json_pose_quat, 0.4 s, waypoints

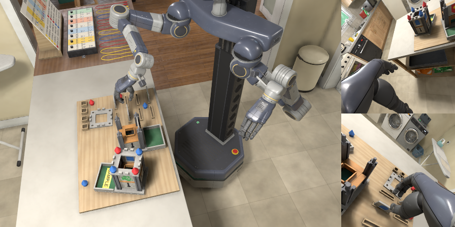R 500 -145 175, 0 0 -100, 87 -50 0, 22, tips 15 28 125, 23 65 126, 6 66 126, -10 40 66, -22 39 60. L 275 411 279, 0 0 -100, -100 0 0, 96, tips 15 12 123, 21 -106 124, 4 -106 125, -13 -107 122, -28 -104 102. Base. Camera 970 745 1219, -41 -49 -77, -74 67 -3
{"right": {"position": [0.500, -0.145, 0.175], "rotation": [0.001, 0.865, 0.501, -0.002], "gripper": 0.022, "thumb": [0.015, 0.028, 0.125], "index": [0.023, 0.065, 0.126], "middle": [0.006, 0.066, 0.126], "ring": [-0.010, 0.040, 0.066], "little": [-0.022, 0.039, 0.060]}, "left": {"position": [0.275, 0.411, 0.279], "rotation": [0.001, 0.707, -0.707, 0.000], "gripper": 0.096, "thumb": [0.015, 0.012, 0.123], "index": [0.021, -0.106, 0.124], "middle": [0.004, -0.106, 0.125], "ring": [-0.013, -0.107, 0.122], "little": [-0.028, -0.104, 0.102]}, "base": [0.000, 0.000, 0.000]}

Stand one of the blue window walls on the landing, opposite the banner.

{"right": {"position": [0.493, -0.168, 0.106], "rotation": [-0.001, 0.865, 0.501, 0.001], "gripper": 0.023}}
